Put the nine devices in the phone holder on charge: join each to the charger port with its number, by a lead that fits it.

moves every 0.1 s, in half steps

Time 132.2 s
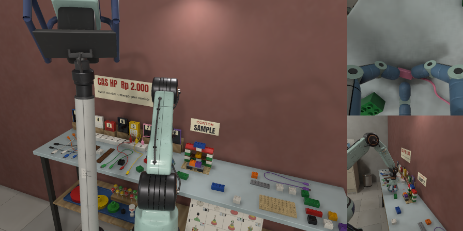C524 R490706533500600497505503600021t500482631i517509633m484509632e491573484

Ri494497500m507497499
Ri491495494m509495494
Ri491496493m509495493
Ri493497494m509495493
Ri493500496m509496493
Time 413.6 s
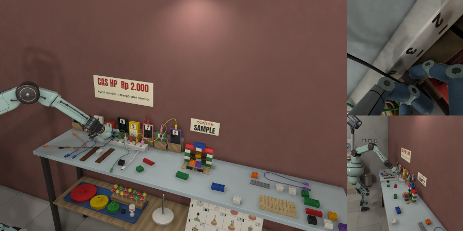C524 R405698616531569565512429570025t500528599i515507631m486508630e321601550

R500500500491500504500t500463530i503505502m495503503
R498500501488500504500t500454530i504505502m494503503
R498498501489500505500t500462520i505505501m494503502
R501490502491502509500t500475510i503502500
R504490502494504512500t500478508i500500499m497503501
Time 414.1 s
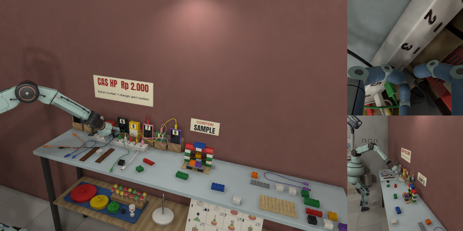C524 R405696616528576558516436575023t500487629i519512634m480511633e320600551

R507482507495506514500t500483506i499499499
R506474508495506514500t500489503
R505478506495506514500t500501500i500499500
R505486506495506514500t500507499i500499500m500500499
R505494504497504510500t500508498m501500499
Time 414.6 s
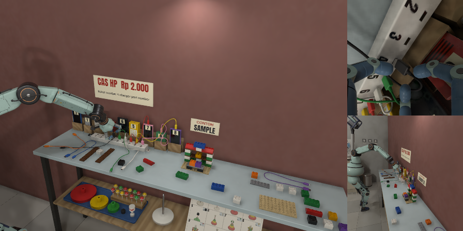C524 R406691617521582553528443577032t500474634i519511633m479512633e321603552

R501498502498502504500
R500500500m501499500
hold
Rm501499500
Rm501499500
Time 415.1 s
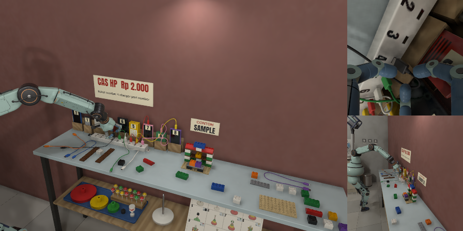C524 R406691617520583552530444577028t500478633i519511633m481512633e321604552

R501500504t500507500i493496500m507495500
R497502517t500501499i497498499m503498499
R498502524t500501500i499499500m501499500
R499500516t500504500i495497500m505497500
Rt500504500i496499501m504498500
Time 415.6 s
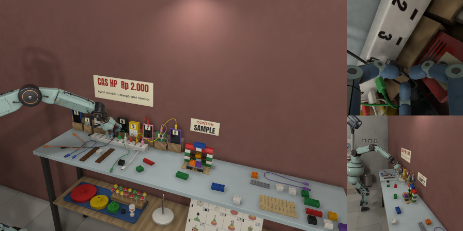C524 R406691620520583552529444578019t500481632i514506631m484509633e321606553

Rt500504500
R501502502t500504500i497501500m503498500
R501502494t500504498i494499497m506497496
R502502489t500508494i488495491m512493491
R501500487t500511492i484492488m516491487
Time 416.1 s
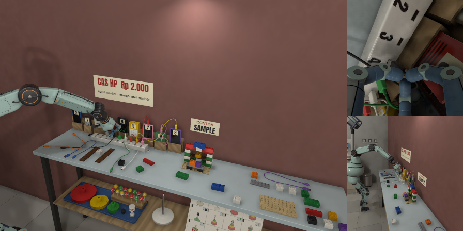C524 R406692620520583552529444578002t500489630i507504630m493504630e321605553

R501498487t500507496i489494493m510494493
R501500487t500498504i504504504m496503504
R501502487
R500506493
R500508497
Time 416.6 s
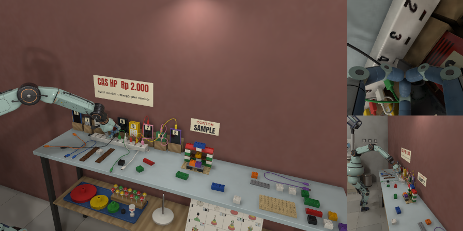C524 R406692616520583552530444577005t500489632i509505632m491505632e321604551

R500512500t500499500
R501510502
R498510501
R500512500
R500514500
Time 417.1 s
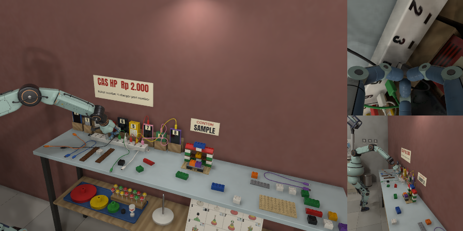C524 R406695617520583552530444577007t500488632i510506632m490506632e322605552

R501512502
R504508502
R506504501
R503506500
R498506501i500501501
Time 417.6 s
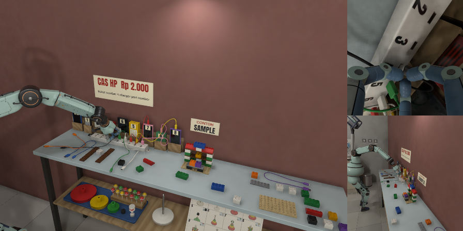C524 R407696617520583552529444577007t500489632i510505631m490506632e322607552

hold
R498504501i501501502
Rt500500501m500499501
hold
R500500500t500490500i510506502m491503500
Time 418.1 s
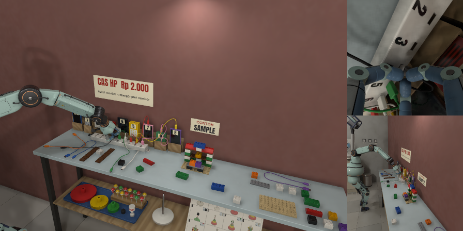C524 R406696617521583552529444577006t500489633i509505632m490506633e322606552

R500492500t500487500i513508502m489505500
R500482500t500487500i514508502m488505500
R499474496t500495500i510507501m490505500
R495474486t500501500i502502500m493504500
R490476473i497498499
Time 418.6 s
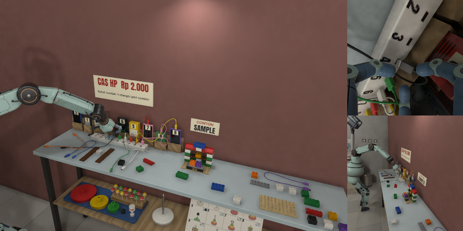C524 R406692615520583552529444577034t500476633i523514634m478512632e321602551

R488482467m499501500
R492492479t500501500i497497499m503499500
Rm505498500
Rm505498500
Ri499500500
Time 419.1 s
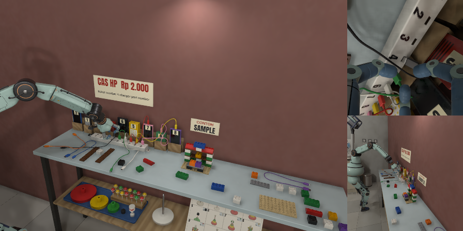C524 R404689611520583552530444577028t500478633i519511633m480511632e320597549

R501500504
R501500519
R502504533
R504506539
R504508539
